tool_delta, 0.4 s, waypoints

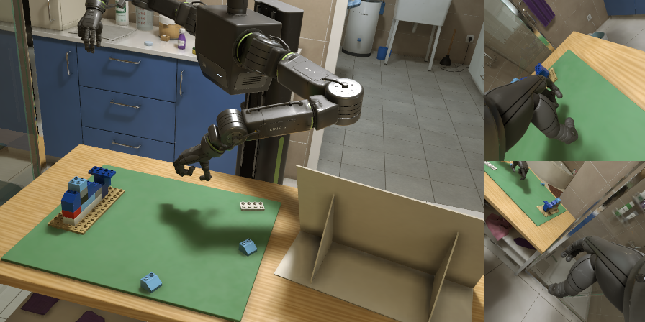R -443 475 1602, 0 100 0, -12 0 -99, 53, tips 13 6 104, 20 72 106, 6 72 105, -8 34 55, -18 33 50. L -71 661 1115, -1 100 1, 97 1 -24, 27, tips 13 -12 90, 13 -66 92, 5 -37 62, -8 -34 56, -18 -33 50. Base. Camera 742, 4 47 88, 100 -9 0

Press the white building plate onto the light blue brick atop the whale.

R500500500500500500499t500500500i500500500m500501500r500500500l500500500 L523589511499501571499i500500500m500500500r500500500l500500500 B500500500
